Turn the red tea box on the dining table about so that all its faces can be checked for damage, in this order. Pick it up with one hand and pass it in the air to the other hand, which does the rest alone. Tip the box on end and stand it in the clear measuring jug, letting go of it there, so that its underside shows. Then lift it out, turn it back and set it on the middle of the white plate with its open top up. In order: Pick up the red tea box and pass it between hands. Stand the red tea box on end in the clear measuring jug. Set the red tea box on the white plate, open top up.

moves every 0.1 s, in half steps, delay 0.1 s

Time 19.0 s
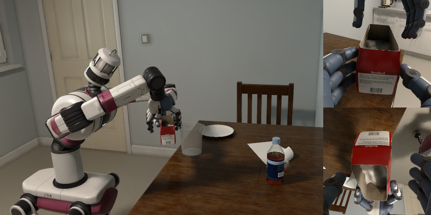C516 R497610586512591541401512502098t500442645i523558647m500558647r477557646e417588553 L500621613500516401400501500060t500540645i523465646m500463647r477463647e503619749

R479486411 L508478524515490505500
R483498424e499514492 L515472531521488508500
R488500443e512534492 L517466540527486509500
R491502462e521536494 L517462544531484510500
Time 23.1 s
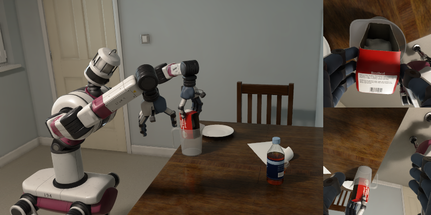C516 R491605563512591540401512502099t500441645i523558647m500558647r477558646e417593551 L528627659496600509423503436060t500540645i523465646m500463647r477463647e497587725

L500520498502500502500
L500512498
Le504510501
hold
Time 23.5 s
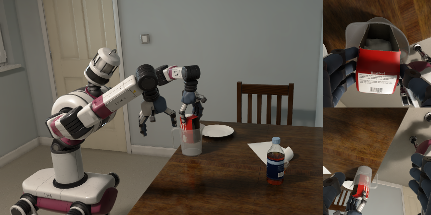C516 R491605563512591540401512502099t500441645i523558647m500558647r477558646e417593551 L528631659495599509423503436060t500540645i523465646m500463647r477463647e498589724

hold
hold
L498498502
L498502502500498500500
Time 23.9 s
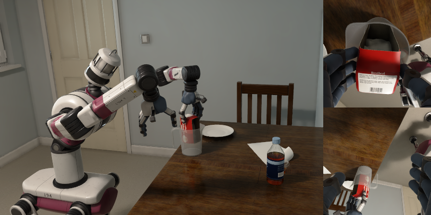C516 R491605563512591540401512502099t500441645i523558647m500558647r477558646e417593551 L528631659496599509423503436060t500540645i523465646m500463647r477463647e498589724

L498506502
L498508502
L500510502
L500512500
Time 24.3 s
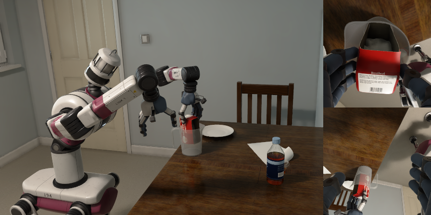C516 R491605563512591540401512502099t500441645i523558647m500558647r477558646e417593551 L528632659496599509424503435060t500540645i523465646m500463647r477463647e498589725

L500512500
L500510500
L500510500
L500512500
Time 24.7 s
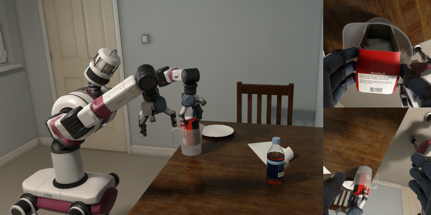C516 R491605563512591540401512502099t500441645i523558647m500558647r477558646e417593551 L528635659496599509424503435060t500540645i523465646m500463647r477463647e499591726

L500496500
hold
hold
hold
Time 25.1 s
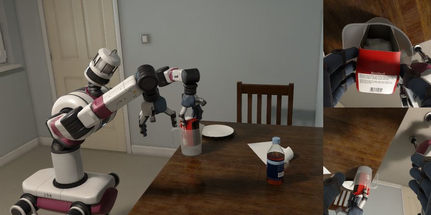C516 R491605563512591540401512502099t500441645i523558647m500558647r477558646e417593551 L528635659495599509424503436060t500540645i523465646m500463647r477463647e498590726

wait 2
L500500500t500492500i500503500m500505500r500505500
Lt500499500i500501500m500501500r500501500
L500500500t500501500i500499500m500499500r500499500
Lt500502500i500497500m500497500r500497500
Lt500503500i500496500m500496500r500496500
Lt500506500i500491500m500493500r500494500
Lt500508500i500490500m500493500r500493500
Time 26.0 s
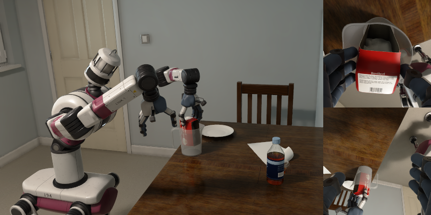C516 R491605563512591540401512502099t500441645i523558647m500558647r477558646e417593551 L528635659496599509424503435065t500543645i523463646m500460647r477460647e498590726

Lt500505500
Lm500497500
hold
L500496500t500502500i500497500m500497500r500497500
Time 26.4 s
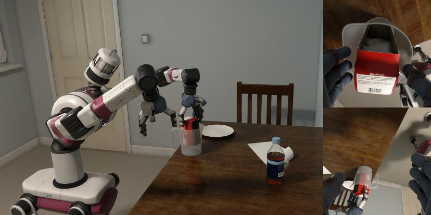C516 R491605563512591540401512502099t500441645i523558647m500558647r477558646e417593551 L528635659495599509424503435078t500549645i523453646m500453647r477453647e498590726

L500486500
L498472500
L498462502
L498460502
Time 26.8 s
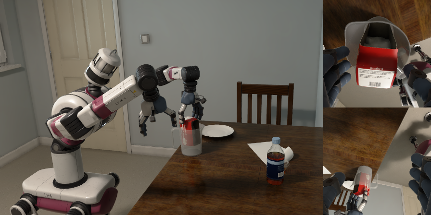C516 R491605563512591540401512502099t500441645i523558647m500558647r477558646e417593551 L528631659496599509424503435082t500550645i523451646m500451647r477451647e498589725

L498466500
L498478500
L500490500
hold
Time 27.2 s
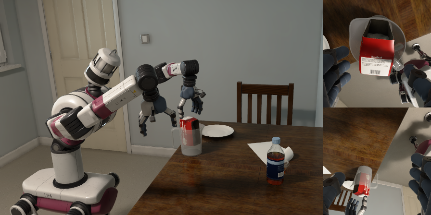C516 R491605563512591540401512502099t500441645i523558647m500558647r477558646e417593551 L527625659496599509424503435082t500551645i523451646m500451647r477451647e496585724

L500500500
hold
L500504500
L502518500500502500500e508516501
L504532499t500499500i500501500m500501500r500501500
